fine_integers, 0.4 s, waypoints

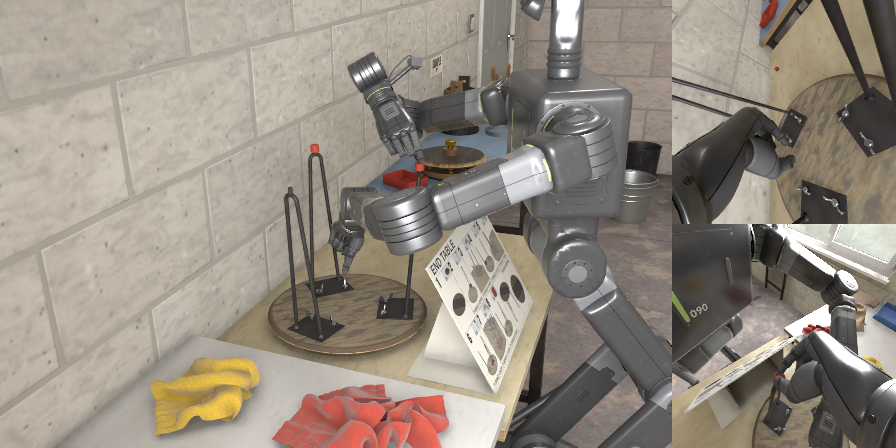R 273 -68 399, -41 -7 -91, -13 99 -2, 0, tips 15 35 123, 16 55 124, 7 45 63, -10 42 57, -22 42 51. L 440 -80 142, 27 -1 -96, 3 100 -1, 7, tips 15 -31 124, 15 -62 125, 6 -43 75, -10 -40 66, -21 -39 59. Base. Camera 381 1360 818, 5 -93 -37, -100 -4 -4
27275,-6822,39901,1737,-27050,687,0,1477,3494,12285,1647,5453,12367,660,4483,6316,-994,4228,5654,-2206,4220,5101,44049,-8010,14157,364,28651,-167,710,1468,-3055,12442,1529,-6211,12540,619,-4320,7475,-966,-3989,6583,-2125,-3856,5942,0,0,0

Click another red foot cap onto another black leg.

27367,-6825,39866,1742,-27045,671,0,1722,5111,11656,1916,3996,11676,656,4508,6399,-1005,4207,5684,-2139,4139,5161,44047,-7979,14168,364,28648,-174,745,1473,-3044,12444,1494,-6280,12550,613,-4306,7469,-1021,-3999,6594,-2103,-3853,5950,5,-5,-3
